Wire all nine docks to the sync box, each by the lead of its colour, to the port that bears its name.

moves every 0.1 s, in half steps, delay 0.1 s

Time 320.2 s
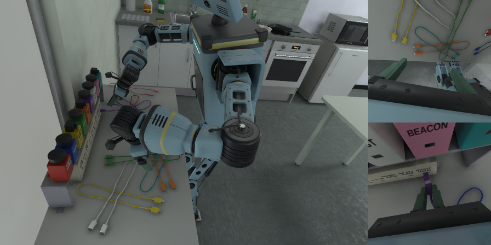C538 R422679503449586493485499599015e463606577 L490652391530590531485472595110e547593352

R542454423
R542454423500502500500
R540454424500504500500
R534456426
R500468441500502500500
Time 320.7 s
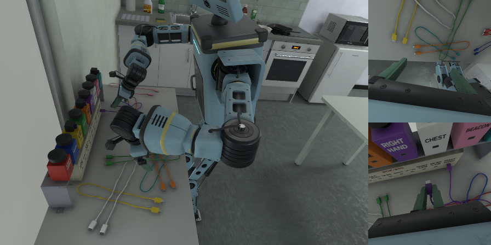C538 R434665480448586495489499599015e461602558 L490652391530590531485472595110e547593352

R462480461
R447492479
R448498489
R463500495
R479500497
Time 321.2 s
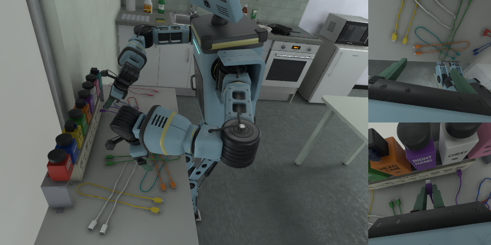C538 R428660470449586496490499599015e461600548 L490652391530590531485472595110e547593352

R490500499
R496500501
hold
hold
hold
R488500500
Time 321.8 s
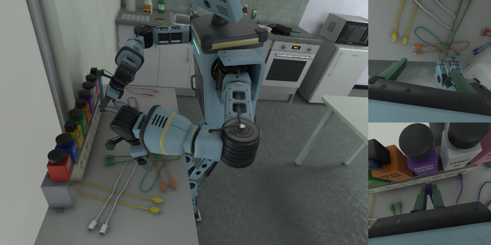C538 R423660470449586495490499599015e461600547 L490652391530590531485472595110e547593352

R476500499498502498500
R473502498
R475502497
R477500497500500502500
R479500497
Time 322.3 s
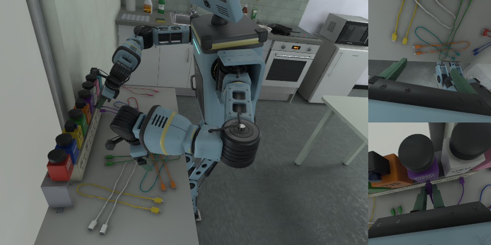C538 R418660470449586495491500600015e461600547 L490652391530590531485472595110e547593352

R473502498499500504500
R469502496
R469502496
R473502498499500506500
R471502498
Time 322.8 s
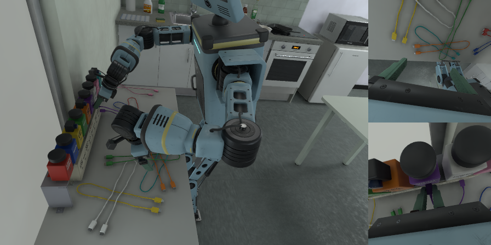C538 R416660469450586495490500600015e462600545 L490652391530590531485472595110e547593352

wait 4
R469502496
hold
R471502498 L493502497500500498500
R482502499499500504500
R494502501
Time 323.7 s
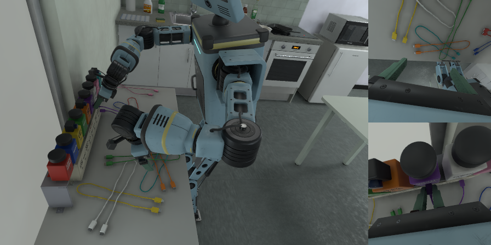C538 R416660469450586495490500600015e462600545 L490652391530590531485472595110e547593352

R496500501
hold
hold
hold
R496500501500500500519
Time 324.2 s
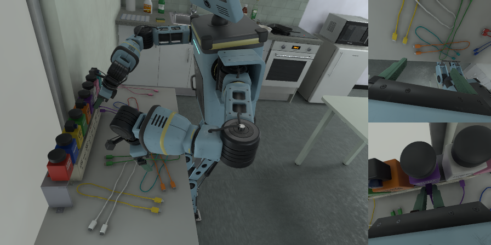C538 R416660469449586495490500600015e462600546 L490652391530590531485472595110e547593352

hold
hold
hold
R502498500
R512482502
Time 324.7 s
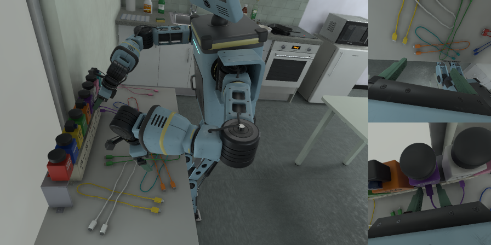C538 R416660469449586495490500600034e462600546 L490652391530590531485472595110e547593352

R531466504499500496500 L496504503498500502460
R566468509502500484500 L482518513493496511460
R597478516504500469500 L463534523489492520460
R605486531505500463500 L444550534484488529460
R598488551503502463500 L429560542481486535460e465510507
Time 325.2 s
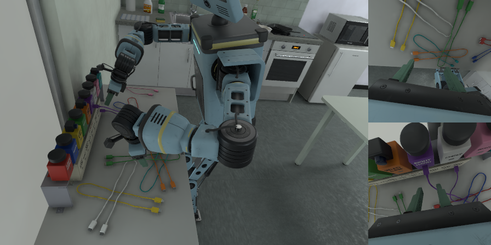C538 R432653472463593496490501599034e461596550 L484657394519595526483477596069e546593352

R572494577500502470500 L426564545479486537473e459508508
R544498599497502476500 L423562543477488540500e451518513
R530502609495500479500 L424562545477488540500e444528516
R523498608495500480500 L426560545477488540500
R521502608495502480500 L429560542477492538500
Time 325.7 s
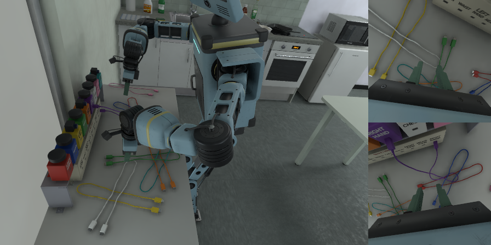C538 R448652495486599493491506599034e461597572 L464675407482598507478489597034e533598355

R521498606495500482500 L431554540477492536500
R523500608495500482500 L442546534480494531500
R521498608495500482500 L455534527485496524500
R521498608495500482500 L470522516490498518500
R523498606495500482500 L483514508493498511500
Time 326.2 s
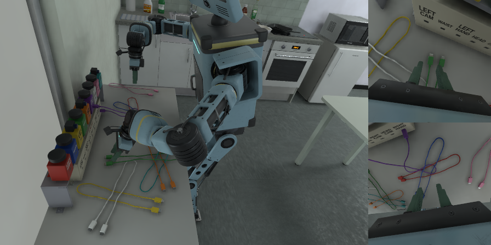C538 R454652525502599488493512599034e472598603 L448687416456589489474499597034e517609364

R523498604495500482500 L492506503
R521498604494500483500
R521498606494498483500
R521498606496498484500e575484560
R521498604496498484500
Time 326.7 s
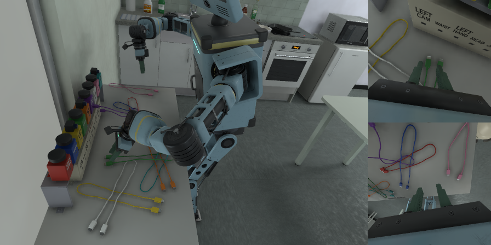C538 R461651554518597482494519598034e493597626 L447688417453587487474500596034e515612366

R521496604494498483500 L500502500
R521498606495498482500
R519498602496498484500
R516498581496498488500
R510498555497498492500
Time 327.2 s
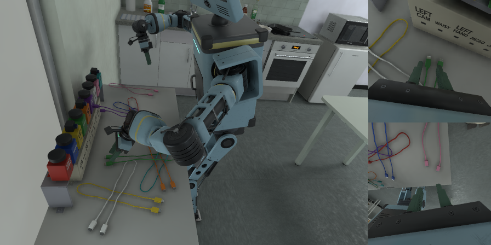C538 R466650580531592478496525597034e512594637 L447689417453587487474500596034e515611366

R504498528
R501500508
hold
hold
L491518495498494500492
L485534492498488500500
